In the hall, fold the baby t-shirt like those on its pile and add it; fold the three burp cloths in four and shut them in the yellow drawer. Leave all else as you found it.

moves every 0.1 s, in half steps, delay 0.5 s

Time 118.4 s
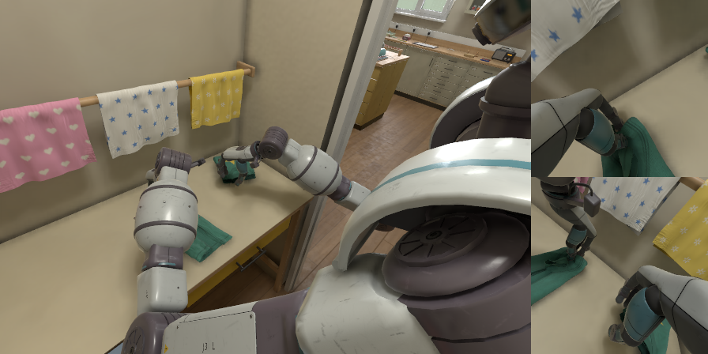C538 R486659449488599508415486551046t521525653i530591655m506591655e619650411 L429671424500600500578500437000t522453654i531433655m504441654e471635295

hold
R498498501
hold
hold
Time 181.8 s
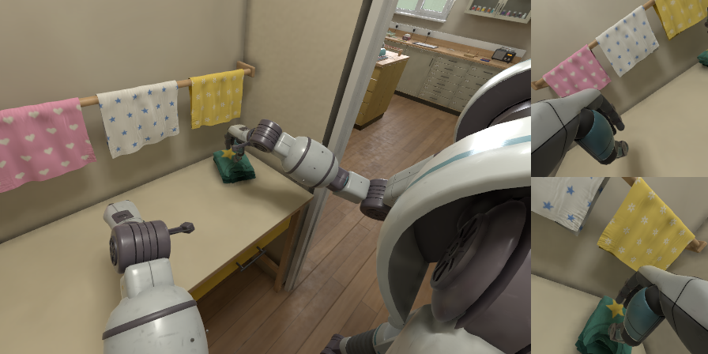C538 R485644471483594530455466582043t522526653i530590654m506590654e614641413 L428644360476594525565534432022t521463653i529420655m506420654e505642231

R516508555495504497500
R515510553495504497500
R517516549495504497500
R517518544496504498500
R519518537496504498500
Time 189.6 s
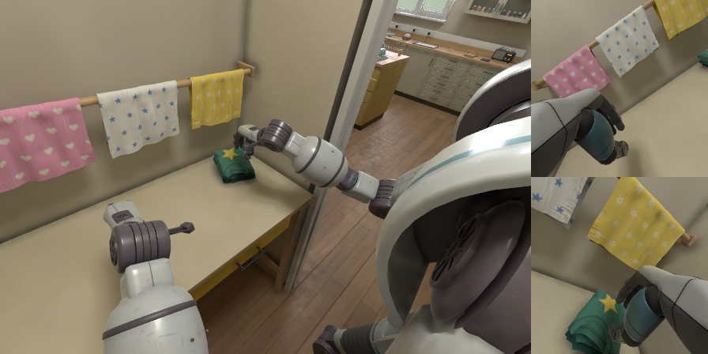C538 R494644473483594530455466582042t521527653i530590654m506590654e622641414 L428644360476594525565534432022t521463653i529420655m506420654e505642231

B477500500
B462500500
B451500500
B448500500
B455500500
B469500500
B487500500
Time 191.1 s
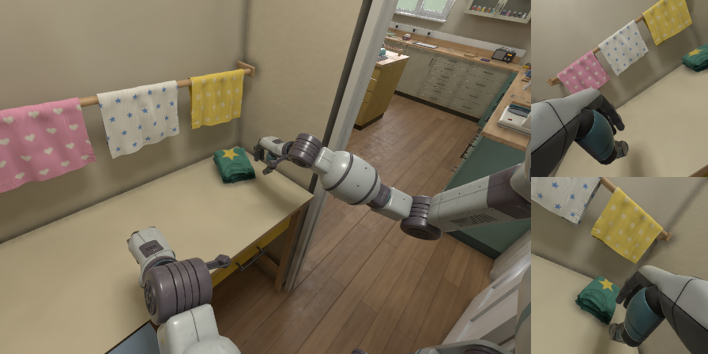C538 R514645456483594530455466582042t521527653i530590654m506590654e642641396 L448645342476594525565534432022t521463653i529420655m506420654e525642213

hold
hold
R503500492t500502500i500497500m500497500
R505502485501498502500t500504500i500495500m500495500
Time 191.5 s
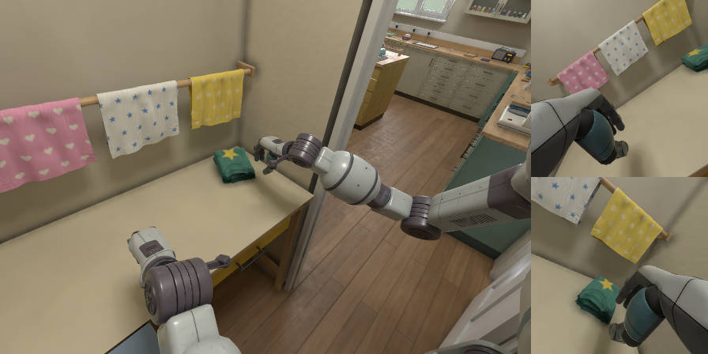C538 R515644455483594530455466582042t521527653i530590654m506590654e643641396 L449644341476594525565535432022t521463653i529420655m506420654e525642213

R509504476504496502500
R512506471505496503500t500503500i500495500m500495500
R515508463505496503500t500503500
R516506457505496503500
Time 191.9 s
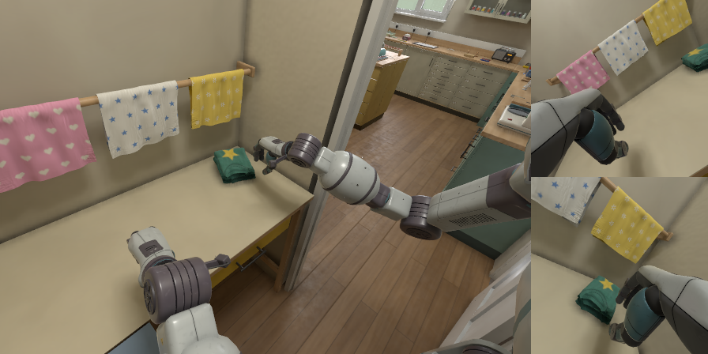C538 R514644455483594530455466582042t521527653i530589654m506590654e643641395 L449644341476594525565534432022t521463653i529420655m506420654e525642213

R516510451507494505500t500501500i500499500
R519514446508494506500t501509498i500494498m500497499e543510473
R520518440508494506500t500501500i500501500m499500500e547510469
R520520438510492505500t500503500i500498500m500499500e546512465
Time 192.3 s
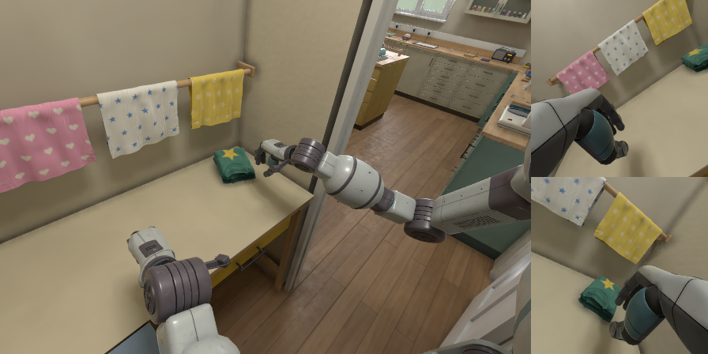C538 R516645450481593532454463580032t521531653i530583655m506583654e648643392 L449644341476594525565534432022t521463653i529420655m506420654e525642213

R518522436510492505500t500507498i500495499m500497499e546512462
R517526435508492506500t500498501i500501501m500501501e547510459
R516524436509492508500i500504501m500502501e544508459
R514526437509492508500m500503501e543508457
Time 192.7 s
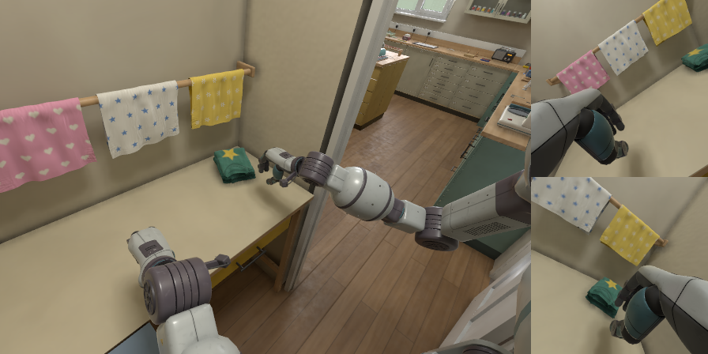C538 R520647439476590536452457576023t522536652i530579653m506581654e657645386 L449644341476594525565534432022t521463653i529420655m506420654e525642213

R513530438511492506500e540508457
R511526440511492506500e537506457
R511532437511492509500e539506453
R513534436512494511500e538506446
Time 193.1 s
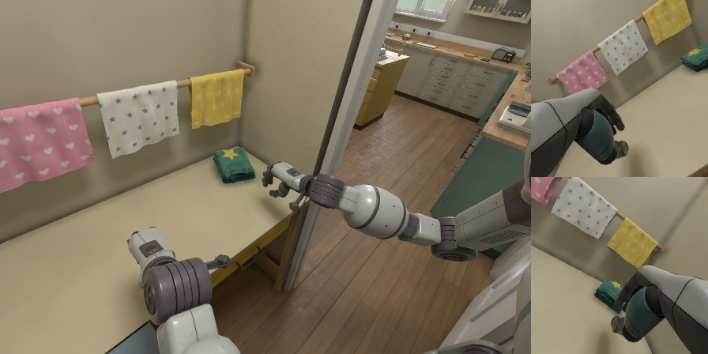C538 R523651426470586541450449570022t522538652i530579654m506580654e666648378 L449644341476594525565535432022t521463653i529420655m506420654e525641213

R511538434512494511500
R509538434513492512500
R510546435512492511500
R507546438512494511500e526502451
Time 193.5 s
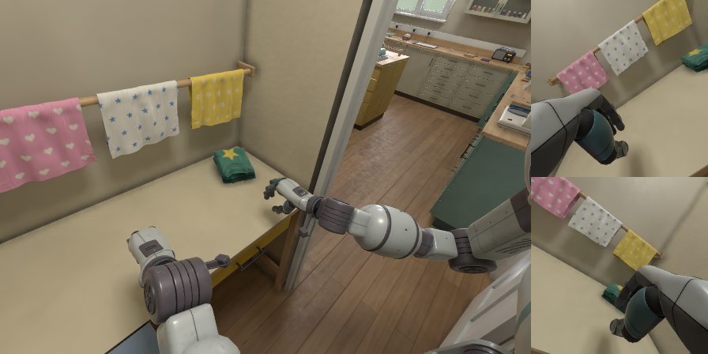C538 R526657413463581546449442563028t522534653i530582655m506582655e675649368 L449644341476594525565535432022t521463653i529420655m506420654e525642213

R502548442512494514500e517502461
R499552448512492514500
R494554457512492511500
R488552468511494509500
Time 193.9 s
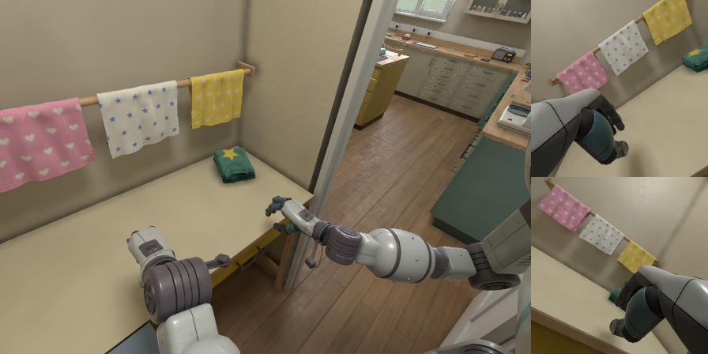C538 R528664399454573551451432554028t522534653i530582655m506583655e682650355 L449644341476594525565534432022t521463653i529420655m506420654e526642213

R485552473509496508500
R484550479507498508500
R487546485505498506500
R488544489504498505500
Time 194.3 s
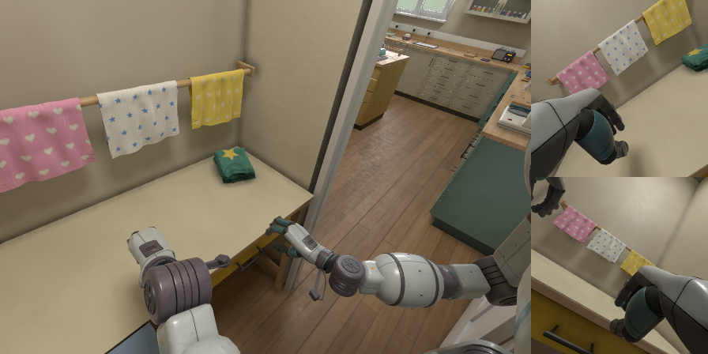C538 R528674388446564554455423546028t522534653i530582655m506583655e684651349 L449644341476594525565534432022t521463653i529420655m506420654e525642213

R492540491503500503500
R493534492501500502500
R495524494501500502500
R496518495501500502500
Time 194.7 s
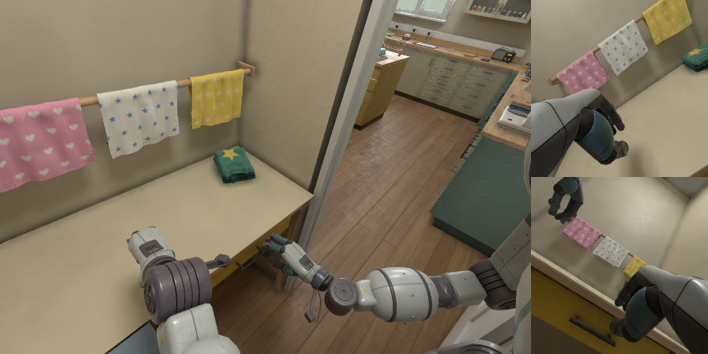C538 R524684382440557557459417539028t522534653i530582655m506583655e679652348 L449644341476594525565534432022t521463653i529420655m506420654e525642213

R497510497
hold
hold
hold
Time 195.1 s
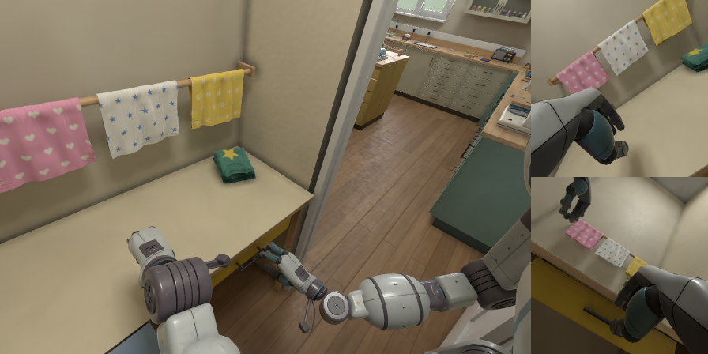C538 R522692381439554558461416537028t522534653i530582655m506583655e676653349 L449644341476594525565534432022t521463653i529420655m506420654e525642213

hold
hold
R500502500
R501502502
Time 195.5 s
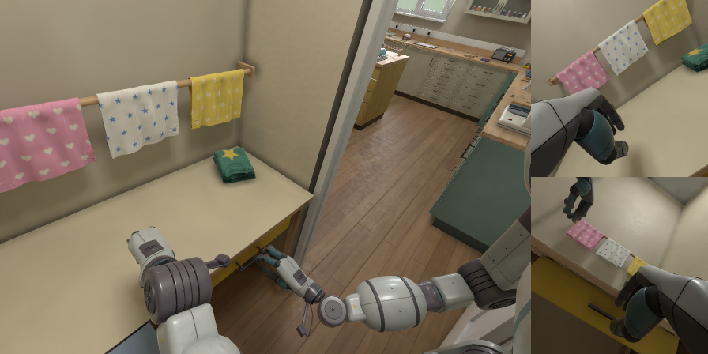C538 R522694380439553558462415537028t522534653i530582655m506583655e675654349 L449644341476594525565534432022t521463653i529420655m506420654e525642213

hold
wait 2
R495502504
R491506508
R486510512
